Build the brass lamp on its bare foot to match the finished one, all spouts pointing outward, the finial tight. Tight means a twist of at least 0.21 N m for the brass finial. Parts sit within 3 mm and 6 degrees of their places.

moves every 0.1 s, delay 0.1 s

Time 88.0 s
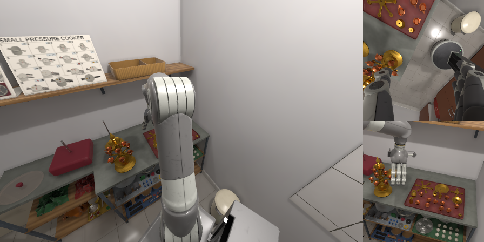C538 R457637393494599489586500449153t500408676i530590678m500590678r470590678e496535314 E447538

B512500479
B518499468
R500501501 B523499458
R501500501 B528499450
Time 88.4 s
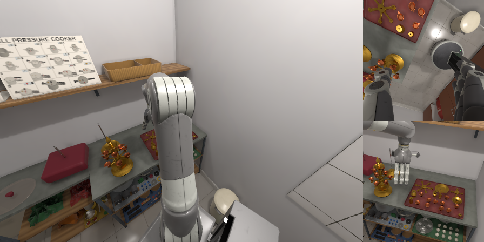C538 R457636393494599489586500449153t500408676i530590678m500590678r470590678e496535315 E447538

R501500501 B533498442
B536498434
B539497430
R501500500 B542497426
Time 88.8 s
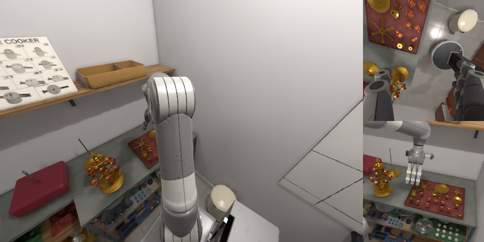C538 R458637394494599489586500449153t500408676i530590678m500590678r470590678e496535316 E447538

B544497425
B544497423
B543497422
B542497424
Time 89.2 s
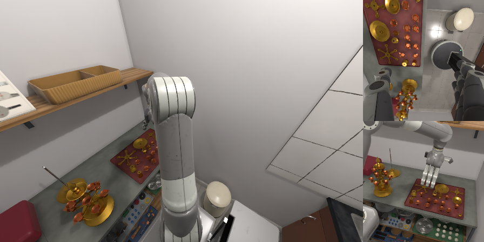C538 R458637393494599489586500449153t500408676i530590678m500590678r470590678e496535316 E447538

B541497428
B538497433
B535498439
B531498447
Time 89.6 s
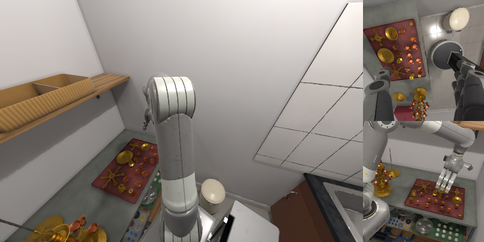C538 R458637393494599489586500449153t500408676i530590678m500590678r470590678e496535316 E447538

B526498455
B520499464
R500499499 B514499475
B509499484
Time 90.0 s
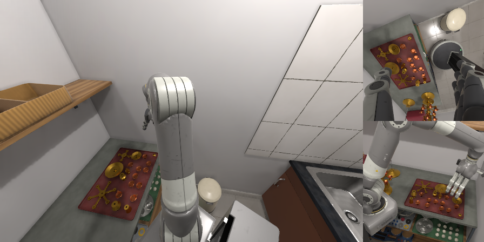C538 R458637393494599489586500449153t500408676i530590678m500590678r470590678e496535314 E447538

R499500499
R499500499
hold
hold
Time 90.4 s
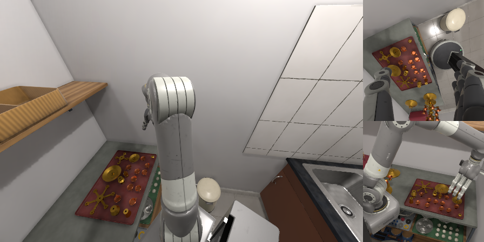C538 R457637393494599489586500449153t500408676i530590678m500590678r470590678e496535314 E447538

hold
hold
hold
E502500
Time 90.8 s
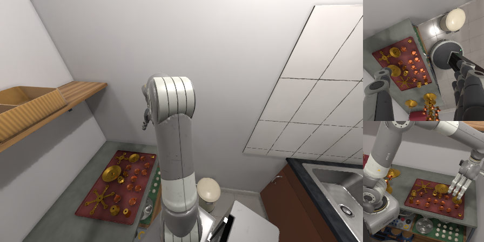C538 R457637393494599489586500449153t500408676i530590678m500590678r470590678e496535314 E447538

E517503
E544508
E577514
E607519
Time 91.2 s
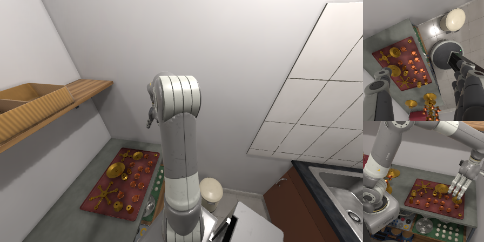C539 R475636397492599490580500440153t500408676i530590678m500590678r470590678e506535314 E453539

E631523
E644526
E648527
E639525
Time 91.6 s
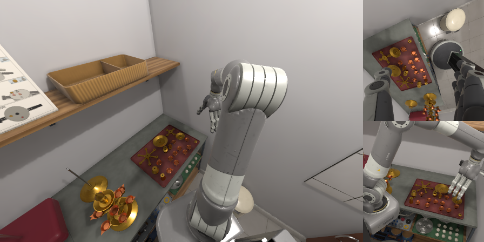C545 R571634387488599496535500406153t500408676i530590678m500590678r470590678e552533301 E485545

E620521
E592516
E557510
hold
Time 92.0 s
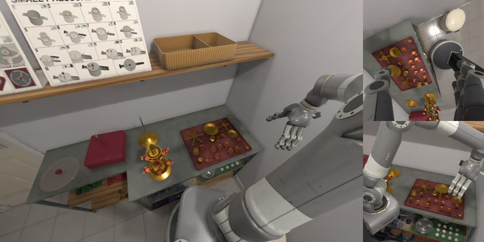C550 R639632335488599502485500401153t500408676i530590678m500590678r470590678e581531269 E514550

hold
hold
hold
hold
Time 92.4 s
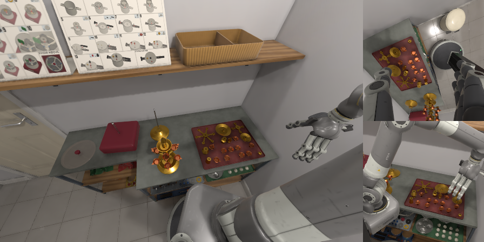C551 R646632327488599503479500402153t500408676i530590678m500590678r470590678e583531264 E518550

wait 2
Ri500504498r500504498
Ri500515493r500515493
Ri500524487r500524487
Ri500527483r500527483
Ri500521485r500521485
